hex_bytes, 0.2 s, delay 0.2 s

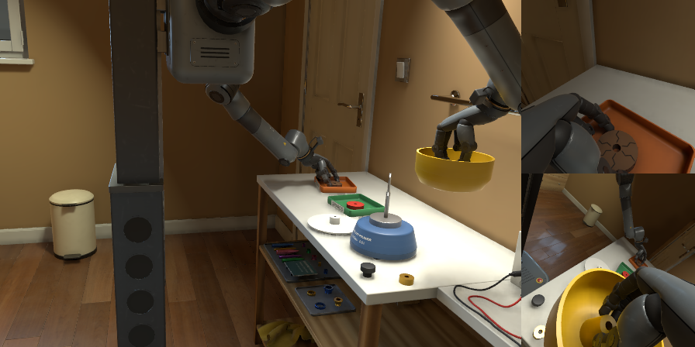R 402 217 944, 0 100 0, -42 0 91, 21, tips 17 26 124, 25 64 125, 6 65 125, -14 42 56. L 282 471 1692, 48 83 -29, -44 -5 -90, 34, tips 19 -13 123, 27 -81 125, 6 -45 64, -14 -43 56. Base. Camera 1248, 1 25 97, 100 -3 0

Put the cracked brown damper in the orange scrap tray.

800800800800800800EDC80080080080080080080080080080080080088C80B73C7FC80C8218067FC87C80180D78880180080E8407FF80D841800800800
